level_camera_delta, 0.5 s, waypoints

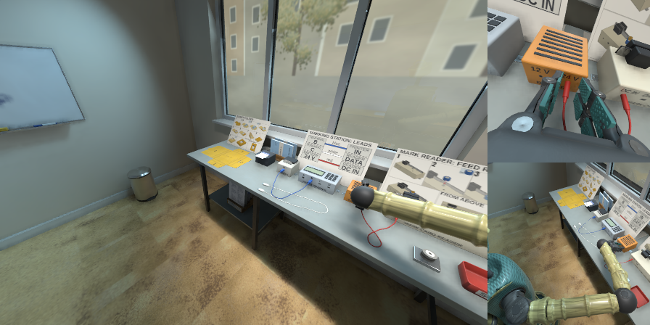R 600 554 622, 58 58 57, 70 0 -72, 31. Base. Camera 623, 0 48 88, 100 0 0

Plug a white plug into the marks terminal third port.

R433464514491474506503 B500500500
